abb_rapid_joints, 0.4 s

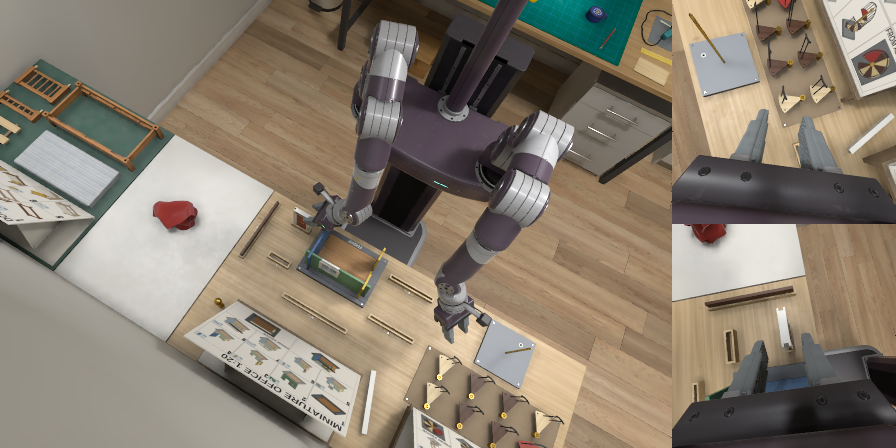R joints -20 14 84 68 -53 41 -21, 334 -214 162, -1 -56 -83, -100 0 1, 43. L joints 0 26 49 91 86 -30 152, 449 301 214, 25 49 -83, 89 -46 -1, 39. Torso joints 880. Base. Camera 785 0 1329, -37 -11 -92, -49 87 9
T_ROB_R: MoveAbsJ [-20.0,14.1,83.9,67.6,-52.8,41.2,-21.5], vmax, fine, tool0;
T_ROB_R: g_MoveTo 43.2;
T_ROB_L: MoveAbsJ [0.2,25.8,48.9,90.8,86.2,-29.6,152.5], vmax, fine, tool0;
T_ROB_L: g_MoveTo 39.1;
Set_torso [879.9];
Set_base [0.0,0.0,0.0];

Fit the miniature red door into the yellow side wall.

T_ROB_R: MoveAbsJ [-17.8,17.6,84.9,65.3,-57.1,39.4,-18.7], vmax, fine, tool0;
T_ROB_R: g_MoveTo 35.4;
T_ROB_L: MoveAbsJ [0.2,26.0,49.1,90.6,86.1,-29.6,152.6], vmax, fine, tool0;
Set_torso [881.1];
